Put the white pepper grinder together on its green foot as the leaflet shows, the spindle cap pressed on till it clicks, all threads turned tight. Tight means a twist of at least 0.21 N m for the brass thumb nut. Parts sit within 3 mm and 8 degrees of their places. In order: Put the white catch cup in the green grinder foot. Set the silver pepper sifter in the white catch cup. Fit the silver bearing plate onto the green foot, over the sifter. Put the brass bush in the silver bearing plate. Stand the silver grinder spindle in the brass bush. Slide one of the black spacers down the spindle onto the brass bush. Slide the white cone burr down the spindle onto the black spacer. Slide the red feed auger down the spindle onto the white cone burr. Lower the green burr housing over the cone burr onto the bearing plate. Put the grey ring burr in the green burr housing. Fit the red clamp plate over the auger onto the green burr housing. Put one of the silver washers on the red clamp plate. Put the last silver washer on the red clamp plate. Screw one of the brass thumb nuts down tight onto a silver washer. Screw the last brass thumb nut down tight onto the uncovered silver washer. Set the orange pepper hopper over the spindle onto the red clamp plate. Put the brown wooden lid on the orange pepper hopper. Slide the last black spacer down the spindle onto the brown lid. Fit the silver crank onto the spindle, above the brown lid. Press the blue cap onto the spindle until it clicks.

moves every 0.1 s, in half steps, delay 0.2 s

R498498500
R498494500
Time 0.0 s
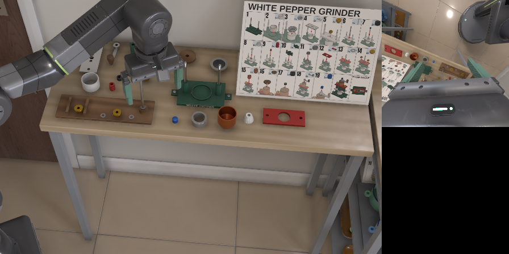C553 R481751465500600500409500458110e398711427

R498480498e500482500
R496464499e500464500
R496452501e500458502
R498450500e503460504
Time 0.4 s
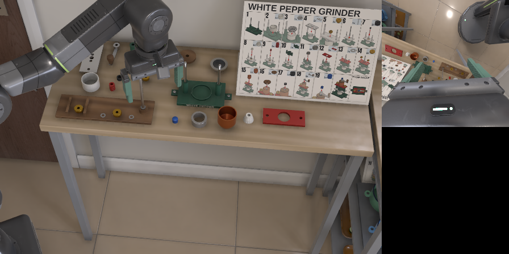C553 R481748465500600500409500458110e399710427

R498454500e502460502
R498458498e502460500
R498464498e500460500
R498478500e498464498
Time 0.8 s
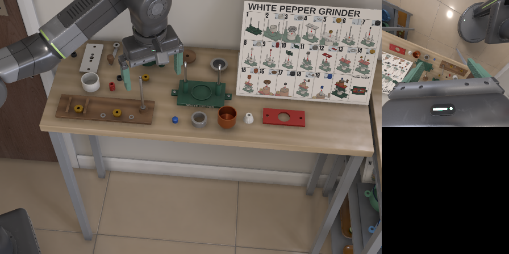C553 R481738466500600500409500458110e399700427

R496492501
hold
hold
hold
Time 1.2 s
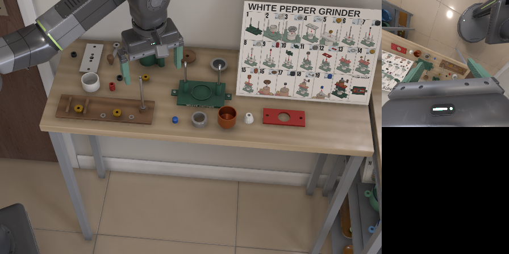C553 R481734465500600500409500458110e398693427

hold
B500498500
B498491500
B495481500
B493470500
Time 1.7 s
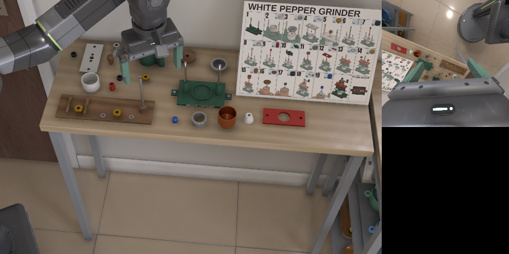C553 R481734466500600500409500458110e399694427

B491460500
B490452500
B488446500
B487441500
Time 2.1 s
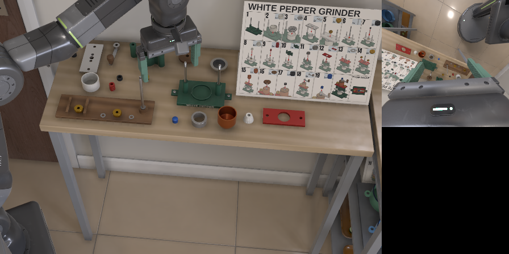C553 R493734468500600500409500458110e411694430

B486438500
B486437500
B486437500
R496498499 B487439499
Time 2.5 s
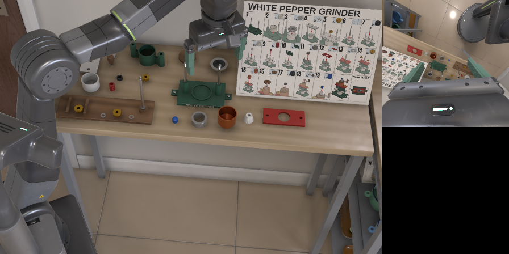C553 R519734474500600500409500458110e437694435

B488444499
B489451500
B490458500
B492467500
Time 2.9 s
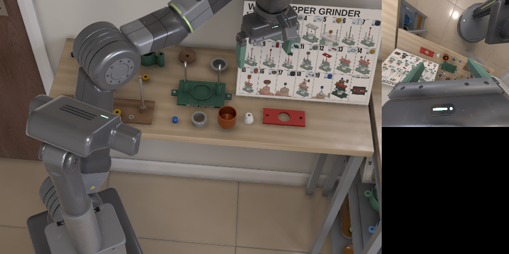C553 R544734479500600500409500459110e464693441

B495477500
B497487500
hold
hold
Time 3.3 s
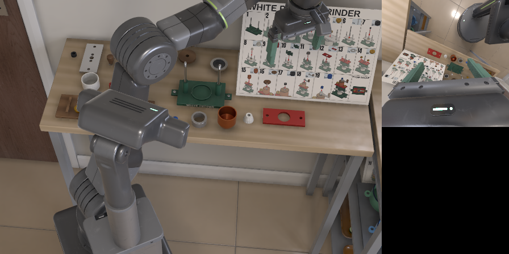C553 R561734482500600500409500459110e479693444

hold
hold
hold
hold
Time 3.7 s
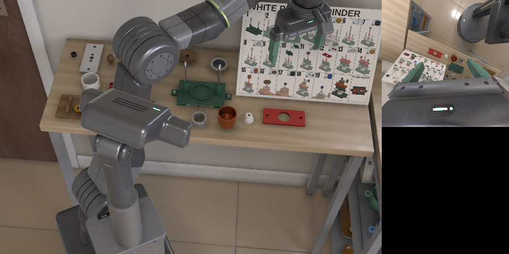C553 R562733482500600500409500459110e480693444

hold
R488504504
R479510507
R462518514500502500500
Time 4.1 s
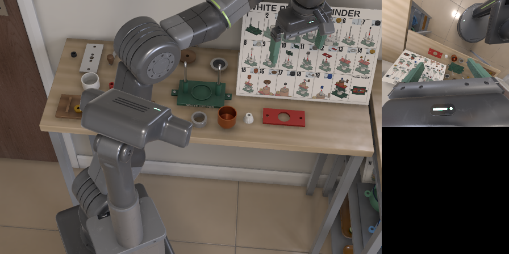C553 R563734483500600500409500459110e480694444

R447528522500504500460
R432536529500504500500
R422542532500504500500
R418544535500504500500
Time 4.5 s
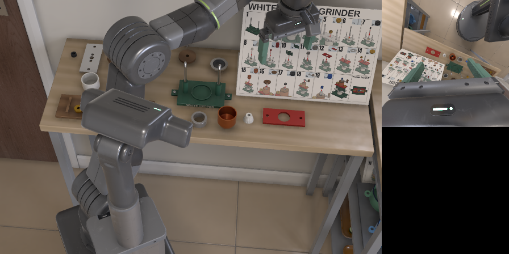C553 R557737485500600500409500460110e475692442

R418544535500504500500
R418544535500504500500
R416544535502504500500
R416544535502504500500
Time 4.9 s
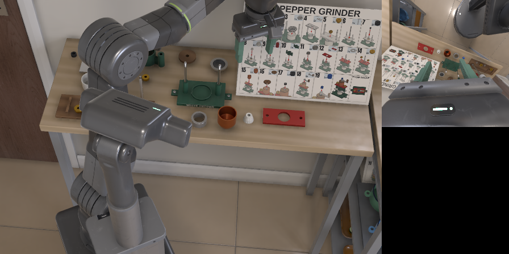C553 R540747493500600500407500463070e464689438

R418544533500504500500
R420546535500504502500
R418546535502504502500
R418544533502504500500
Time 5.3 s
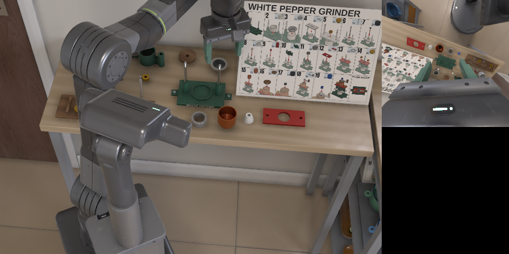C553 R520759502501600499406500466070e458688435

R418544533500504500500
R418546535500504502500
R418546535500504502500
R418544535500504500500
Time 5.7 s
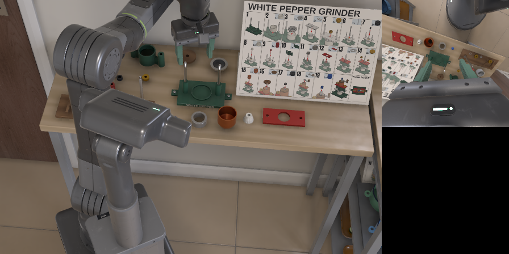C553 R505768509501600500405501469070e455688434

R420544535502504500500
R424542532502504502500
R430538529500504502500
R443532523500504500500
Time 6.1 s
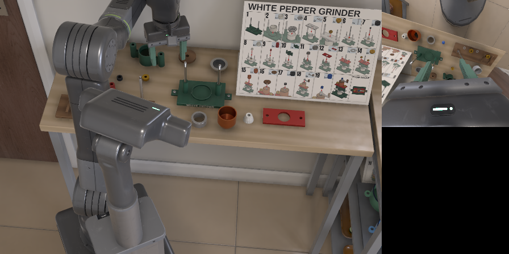C553 R487778518501600499404501472070e453688438

R458522517
R477512508
hold
hold
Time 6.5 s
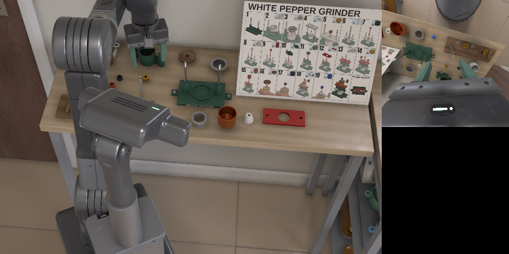C553 R473786524501600500403501475070e451689443

hold
hold
hold
R500498498
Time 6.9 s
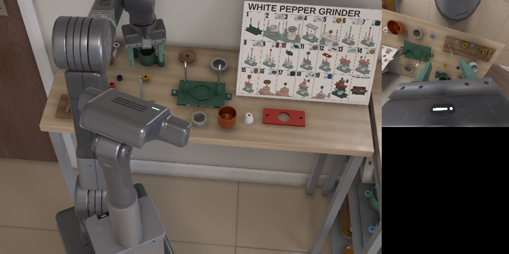C553 R471787525501600500403501475070e451689443

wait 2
R490504502
R481514507
R466528515
R451542524
R436554530
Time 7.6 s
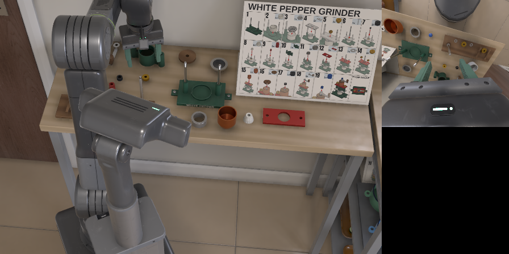C553 R468789526501600500403501475070e451689445

R429560535
R425562536
R425562536
R427562536502498502500
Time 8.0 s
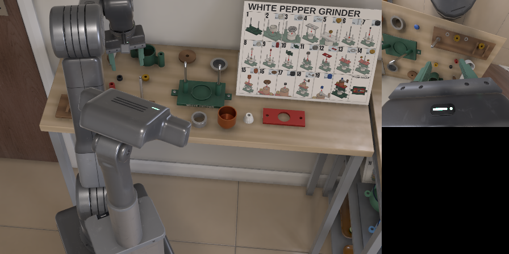C553 R454802534501600500403501475070e447692455

R427562538
R427562538
R427562536
R434558530
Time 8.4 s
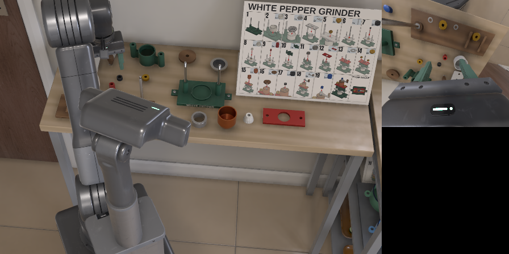C553 R438816542501600500403501474070e439698469

R443552527
R459542521
R474530512
R488516504
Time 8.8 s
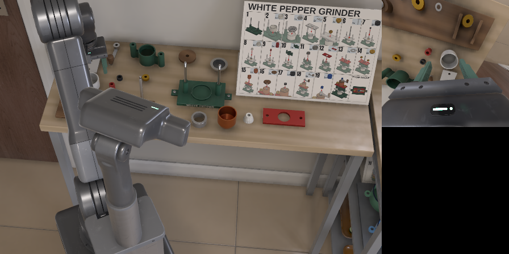C553 R425828549501600500403501474070e430706481

hold
hold
R500498498
hold
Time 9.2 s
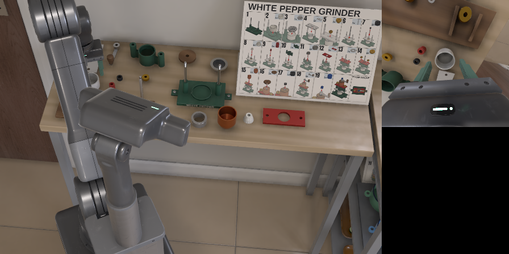C553 R422832551500600500403500474070e428709484

R500504500
R502512500500498502500
R504524497
R504532497498500500500
R500526500
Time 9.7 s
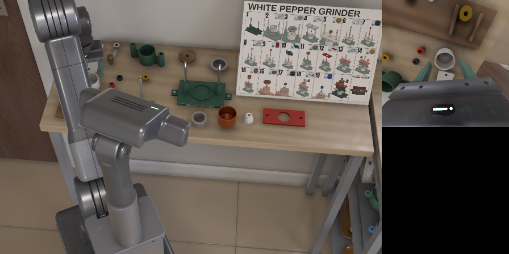C553 R421833551500600500404500474070e428710485

R500518498
hold
R500500498
hold
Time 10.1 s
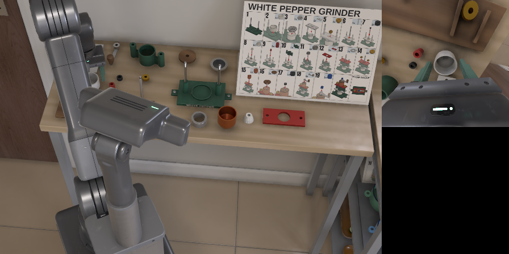C553 R422840551500600499404499473070e427713489

R500500498500500500460
R500498498500500500460
R500498498502500500460
hold
R502498498500500500460
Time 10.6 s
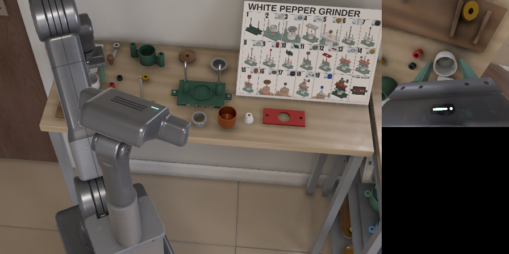C553 R422840551500600500404500473070e427713489

R502498500500500500490
R500498500500500500490
R500498498500500500490
hold
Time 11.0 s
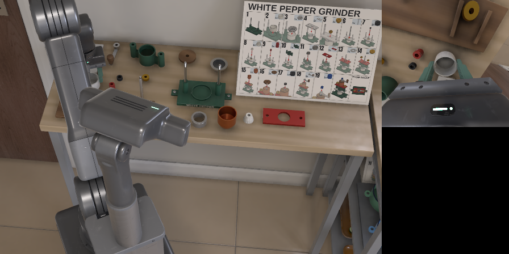C553 R422840551500600500404500473055e427713489

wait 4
R500492498
R502480498500498500500
R508464499
R518450497500496500500
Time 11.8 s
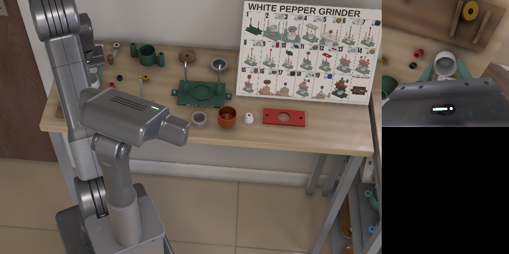C553 R422839551500600500404500473055e427712488

R536442495500494500500
R554438494500492500500
R572442493500492500500
R584448493500492500500
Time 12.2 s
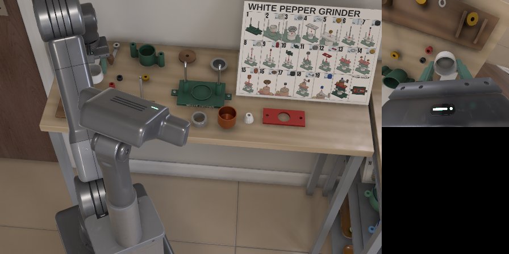C553 R426829551500600500405500470055e431707483

R590450492500490500500
R590450490500490498500
R588452491500492498500
R588452493500492498500
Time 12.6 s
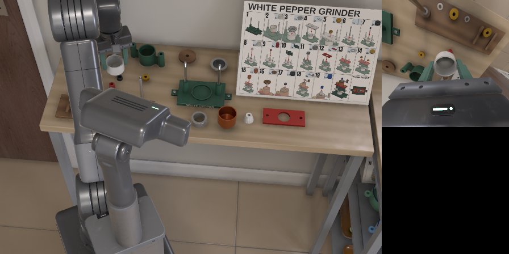C553 R446816549499600500407499463055e441701476

R590456492500492500500
R594462490500492500500
R596468491500490498500
R596472491500490498500
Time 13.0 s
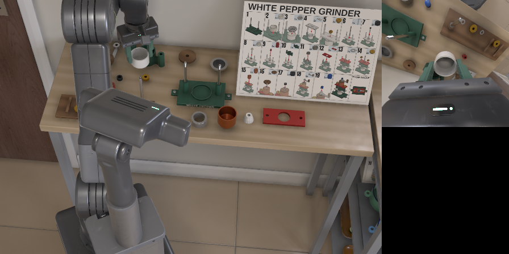C553 R466806547499600500410499457055e449698471

R596476491500492498500
R598478491500492500500
R595482489500492500500
R592486490500492498500
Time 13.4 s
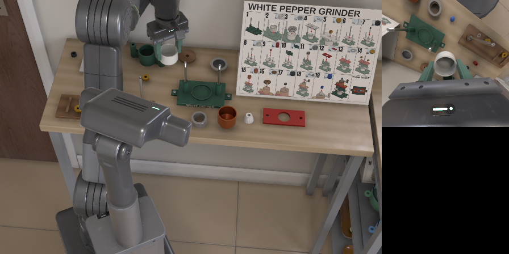C553 R488800545499600500413499450055e457698469

R578500492502490498500
R560522493502490500500
R536548495500492498500
R516570498500492498500
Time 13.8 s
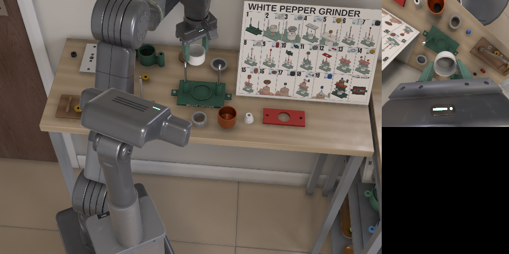C553 R506799543499600500416499445055e465699471

R504582499500492500500
R502586498500492500500
R499584496502492500500
R497574496502494500500
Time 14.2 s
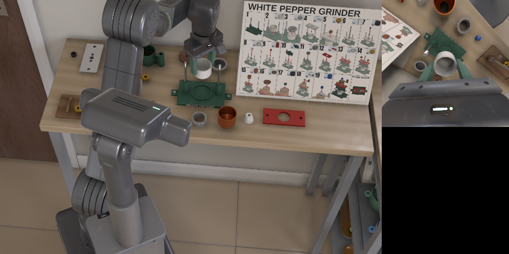C553 R511816543499600499421499439055e470704477

R498556498500494500500
R498538498
R498520498
hold
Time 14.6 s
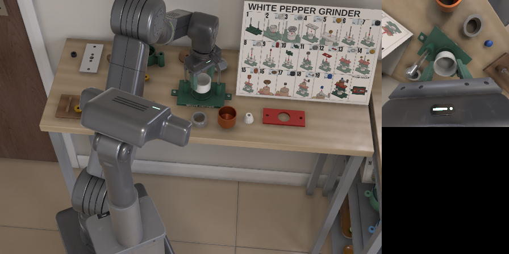C553 R511831543499600499424499435055e473710485

hold
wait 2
R501506496502500500500
R501512496
R499516496
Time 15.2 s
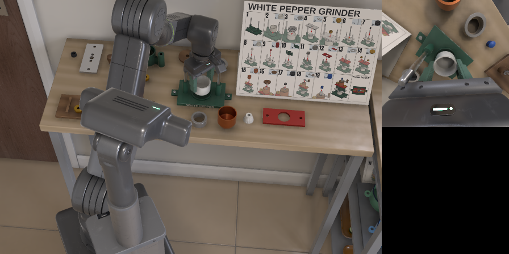C553 R511833543499600500424499435055e473711487

R498516498
R498508498
hold
hold
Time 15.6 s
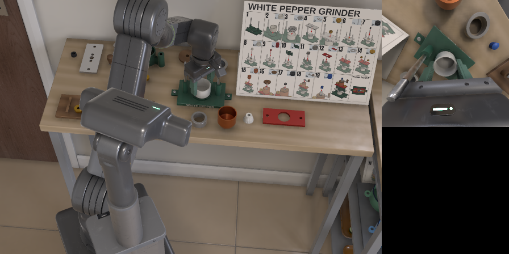C553 R511837543499600500424500435055e474713488

hold
hold
R499500496
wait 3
R498500498500500498510
hold
hold
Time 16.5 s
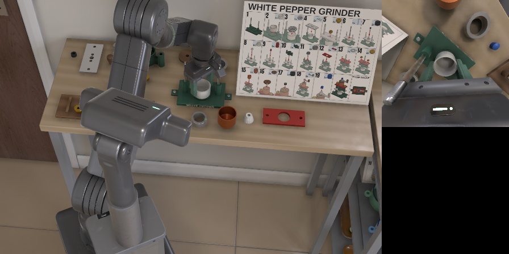C553 R511837543500600500424500435055e474713488

hold
hold
hold
hold
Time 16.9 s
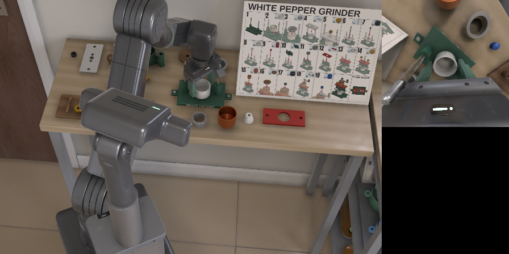C553 R511837543500600500424500435065e474713488

hold
R499490496
R500478498
R500458500
R503442506
R511436521500502500500
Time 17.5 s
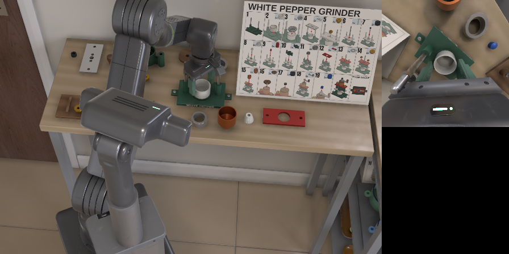C553 R511834543500600500424500435065e473712487

R518442540500504500507
R528462561500504500500
R534486574500506500500
R536512579500508500500
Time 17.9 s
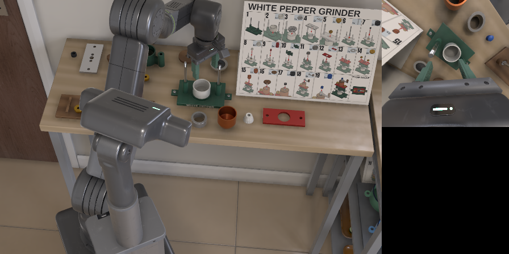C553 R514821549500600500423501437065e473709484

R534532578500506500500
R528546564500506500500
R522550549502504500500
R513544530502502500500
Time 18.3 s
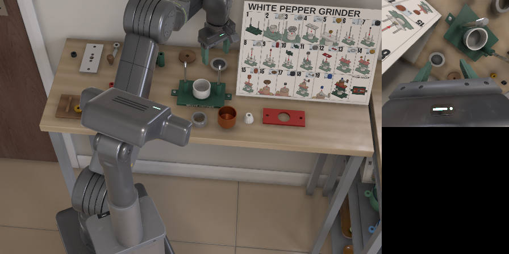C553 R523825567500600499420500440072e478721496

R506534515502502500500
R503516504
R500504498
hold
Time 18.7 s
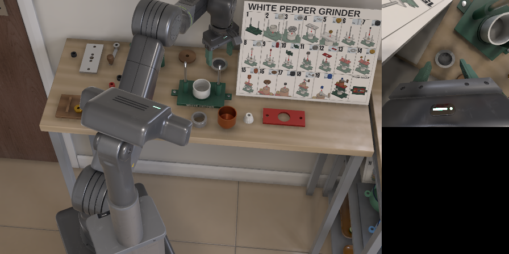C553 R526835573500600500418500442072e481731504

hold
R500504498
R500510498
R499518496
R499524496
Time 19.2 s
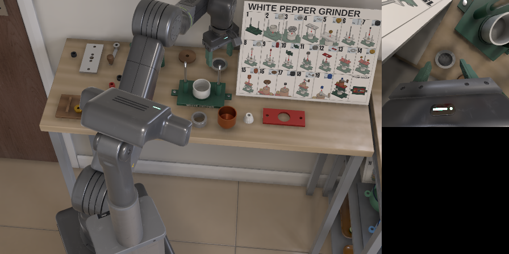C553 R526835573500600500418500442072e482732504

R500522498
R500514498
R498506498
hold
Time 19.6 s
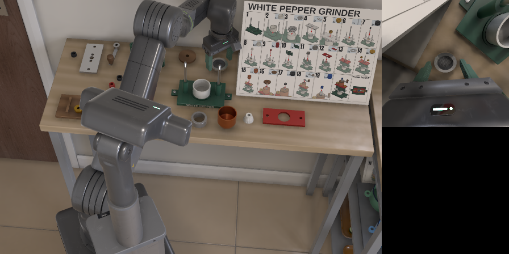C553 R526840573500600500418500442072e482734506

hold
R500496498500500500460
R500498498500500500460
R499498496500500500460
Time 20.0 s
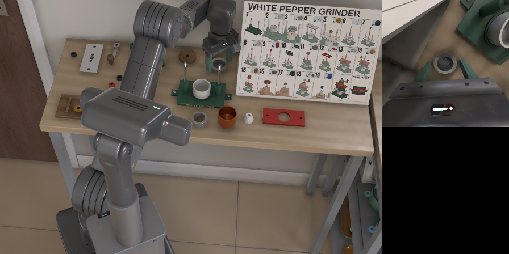C553 R526841573500600500418500442072e482735506

hold
R500498498502500500460
R500498498502500500490
R500498498500500500490
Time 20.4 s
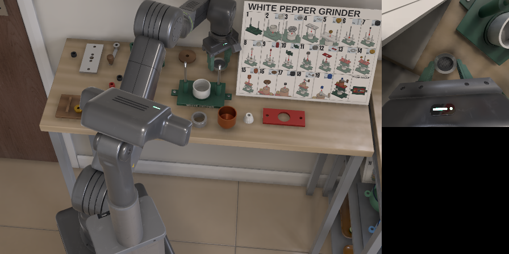C553 R526841573500600500418500442055e482734506

R500498498500500500490
hold
hold
hold
hold
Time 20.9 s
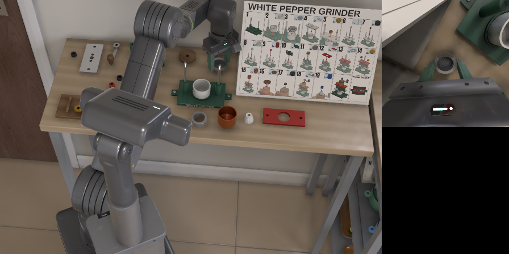C553 R526841573500600500418500442055e482734506

R497490496
R497480494
R494464485
R488452472
R479442455
R470440438
